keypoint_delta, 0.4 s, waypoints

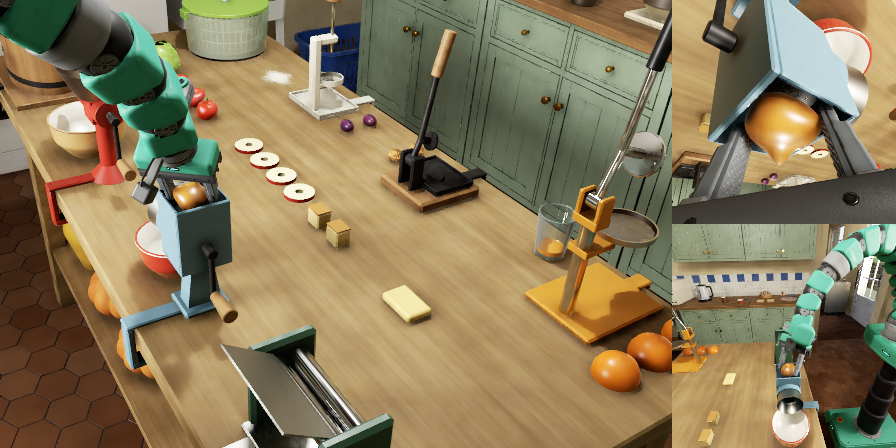R -196 591 974, 6 88 48, -99 0 13, 56. Camera 808, 2 55 84, 100 -4 0

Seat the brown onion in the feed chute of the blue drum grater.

R500500500516500497486500502
